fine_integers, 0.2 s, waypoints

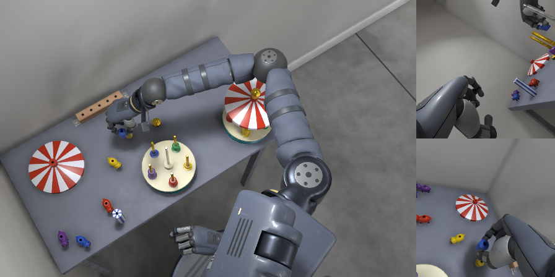R 580 -100 940, -10 16 -98, 81 59 1, 8, tips 15 31 124, 16 62 126, 7 45 63, -10 42 56, -22 42 51. L 240 44 930, 51 61 -60, -63 -21 -75, 25, tips 16 -19 107, 17 -75 107, 6 -43 74, -10 -40 66, -21 -39 59. Base. Camera 104 154 2216, 19 -30 -94, -77 -63 4
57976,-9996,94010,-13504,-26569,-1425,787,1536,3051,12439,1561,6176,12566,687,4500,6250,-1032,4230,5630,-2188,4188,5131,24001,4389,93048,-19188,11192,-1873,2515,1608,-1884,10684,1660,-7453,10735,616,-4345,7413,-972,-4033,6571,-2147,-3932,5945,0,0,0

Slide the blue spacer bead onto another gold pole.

53851,-11367,96564,-13433,-26538,-1370,0,1696,4447,12039,1732,4927,12182,685,4506,6248,-1048,4251,5620,-2133,4140,5159,23986,4392,93057,-19189,11192,-1874,2503,1609,-1956,10682,1661,-7441,10730,617,-4359,7361,-974,-4047,6573,-2130,-3931,5949,13,0,0
